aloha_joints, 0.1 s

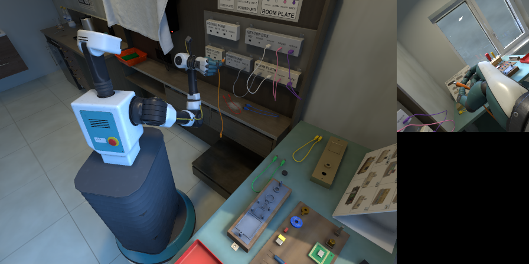R joints 49 16 112 -101 -104 96, 334 -438 1192, 16 -98 -12, -95 -19 26, 0, tips 18 35 107, 19 56 107, 7 45 62, -10 43 56, -22 42 51. Torso joints 232. Base. Camera -597 -533 1643, 71 19 -68, 19 -98 -7
[0.862, 0.281, 1.946, -1.757, -1.811, 1.684, 0.00, 0.018, 0.035, 0.107, 0.019, 0.056, 0.107, 0.007, 0.045, 0.062, -0.010, 0.043, 0.056, -0.022, 0.042, 0.051, 0.232, 0.000, 0.000, 0.000]

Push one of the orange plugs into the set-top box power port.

[0.827, 0.268, 1.920, -1.761, -1.814, 1.719, 0.00, 0.018, 0.042, 0.104, 0.020, 0.049, 0.104, 0.007, 0.045, 0.062, -0.010, 0.043, 0.056, -0.022, 0.042, 0.051, 0.257, 0.000, 0.000, 0.000]
